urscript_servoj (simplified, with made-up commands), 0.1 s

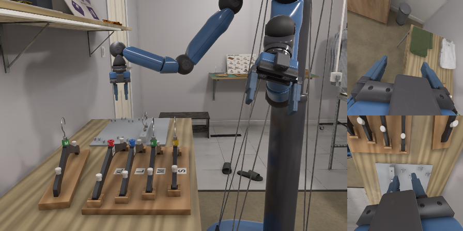R joints 4 33 78 0 -111 -90, 619 -254 266, 0 1 -100, 100 -8 0, 35. L joints 52 0 140 0 -100 25, 335 539 377, 40 50 -77, 91 -31 27, 94. Torso joints 828. Base. Camera 731 1122 528, -25 -93 -25, -96 26 -2
right: servoj([0.0731, 0.5839, 1.3541, 0.0060, -1.9418, -1.5633])
right: rq_move(161)
left: servoj([0.9027, -0.0043, 2.4450, -0.0003, -1.7434, 0.4304])
left: rq_move(0)
set_torso([0.828])
set_base([0.000, 0.000, 0.0000])

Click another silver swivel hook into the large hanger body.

right: servoj([0.1639, 0.5247, 1.4230, -0.0044, -1.9516, -1.6886])
set_base([0.000, 0.000, -0.0002])
